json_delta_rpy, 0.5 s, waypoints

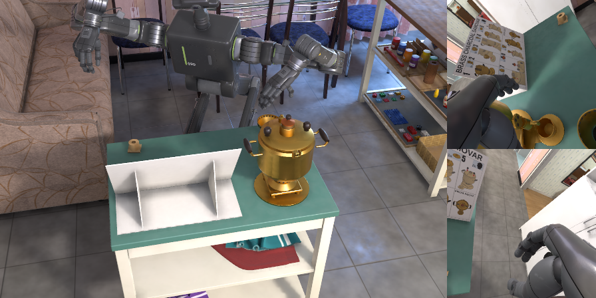R 583 -224 1085, -1 1 -100, 100 -1 -1, 33, tips 15 23 124, 23 71 125, 6 71 126, -10 40 66, -21 39 59. L 404 401 960, 2 0 -100, -74 67 -2, 96, tips 15 19 119, 21 -112 120, 4 -114 121, -12 -116 116, -28 -112 96. Base. Camera 1915 694 1975, -74 -24 -63, -31 95 0

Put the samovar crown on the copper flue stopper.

{"right": {"position": {"x": 0.2, "y": -0.2, "z": -0.2}, "rotation": {"roll": 0.1, "pitch": 0.0, "yaw": 0.0}, "thumb": {"thumb_x": 0.2, "thumb_y": -0.4, "thumb_z": 0.2}, "index": {"index_x": 0.0, "index_y": -0.1, "index_z": 0.0}, "ring": {"ring_x": 0.0, "ring_y": 0.0, "ring_z": 0.2}, "little": {"little_x": -0.5, "little_y": 0.3, "little_z": 0.2}}, "left": {"position": {"x": -87.3, "y": -38.6, "z": -119.5}, "rotation": {"roll": 0.3, "pitch": 1.6, "yaw": -17.5}, "thumb": {"thumb_x": 0.2, "thumb_y": 2.3, "thumb_z": -1.0}, "index": {"index_x": 0.0, "index_y": -3.2, "index_z": -0.7}, "middle": {"middle_x": -1.0, "middle_y": -1.4, "middle_z": -0.5}, "ring": {"ring_x": 0.0, "ring_y": 0.0, "ring_z": 0.1}}}
